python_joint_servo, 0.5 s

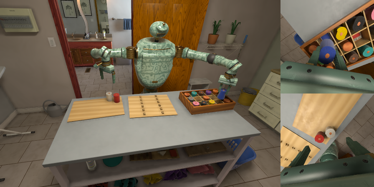R joints 98 89 -72 116 -131 132 -160, 371 -451 1032, -1 0 -100, -65 -76 1, 110. L joints 95 52 -76 68 126 -122 15, 578 423 980, 0 0 -100, -68 -73 0, 39. Torso joints 281. Base. Camera 1325 -363 1492, -83 15 -53, 16 99 2
right.servo_j([1.702, 1.559, -1.259, 2.023, -2.290, 2.307, -2.801])
right.gripper.move(0.110)
left.servo_j([1.660, 0.908, -1.326, 1.190, 2.191, -2.130, 0.255])
left.gripper.move(0.039)
torso.move(0.281)
base.move(0.000, 0.000, 0.000)

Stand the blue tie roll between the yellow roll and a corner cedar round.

left.servo_j([1.553, 0.905, -1.304, 1.176, 2.081, -2.002, 0.167])
